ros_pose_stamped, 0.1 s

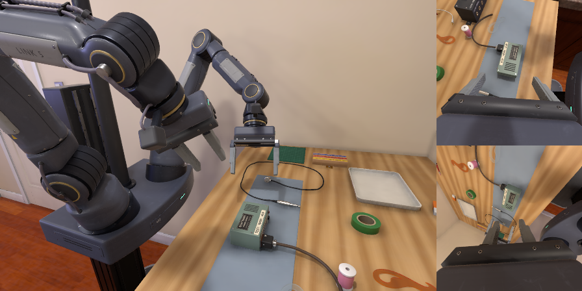R 406 -172 243, 22 49 -84, -87 -30 -40, 42. L 445 23 129, 12 -59 -79, -99 -16 -3, 104. Base. Camera 580 -518 413, -37 86 -35, 92 38 -5
right_pose: {position: {x: 0.4063, y: -0.1717, z: 0.2432}, orientation: {x: -0.805, y: 0.524, z: 0.043, w: 0.276}}
right_gripper: {position: 0.0417}
left_pose: {position: {x: 0.4455, y: 0.0226, z: 0.1293}, orientation: {x: 0.720, y: -0.616, z: 0.253, w: 0.196}}
left_gripper: {position: 0.1040}
base: {forward: 0.0000, left: 0.0000, turn_left: 0.000}

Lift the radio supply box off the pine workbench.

right_pose: {position: {x: 0.4177, y: -0.1724, z: 0.2365}, orientation: {x: -0.844, y: 0.470, z: 0.013, w: 0.258}}
left_pose: {position: {x: 0.4570, y: -0.0043, z: 0.1013}, orientation: {x: 0.695, y: -0.657, z: 0.217, w: 0.196}}
